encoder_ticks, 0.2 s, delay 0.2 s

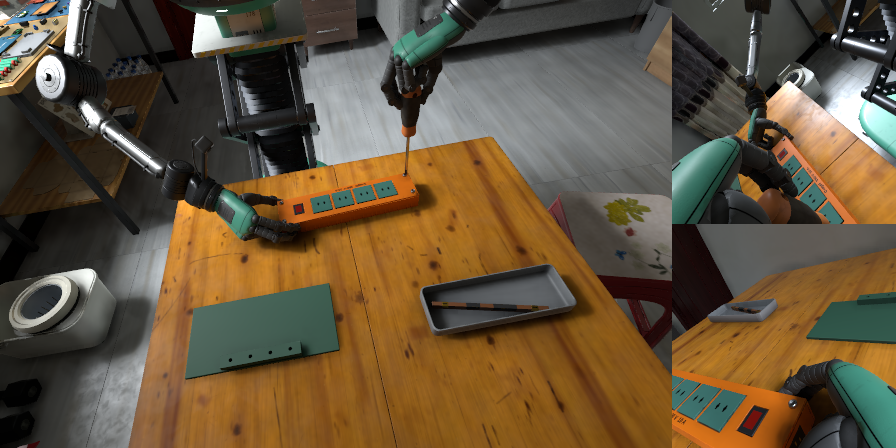R joints 40 35 -66 85 104 -19 4, 475 31 705, -24 80 -55, 96 28 -1, 68, tips 15 7 125, 24 91 125, 6 90 125, -10 43 56, -22 42 51. L joints 115 78 -115 102 130 -71 -85, 431 297 902, 4 -3 -100, 12 99 -3, 24, tips 16 -28 124, 23 -65 125, 6 -67 126, -10 -43 56, -21 -38 54. Torso joints 218. Base. Camera 969 127 1237, -64 1 -77, 13 99 -10
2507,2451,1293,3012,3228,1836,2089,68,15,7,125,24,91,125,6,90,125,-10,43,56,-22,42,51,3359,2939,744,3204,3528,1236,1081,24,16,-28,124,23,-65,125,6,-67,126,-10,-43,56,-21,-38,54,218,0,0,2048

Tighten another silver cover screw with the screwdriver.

2507,2450,1293,3011,3229,1834,2088,54,17,36,121,23,76,125,6,75,123,-10,43,56,-21,42,51,3346,3116,779,3451,3164,1493,1764,9,17,-54,115,22,-54,121,6,-52,120,-11,-43,55,-20,-38,54,218,0,0,2048
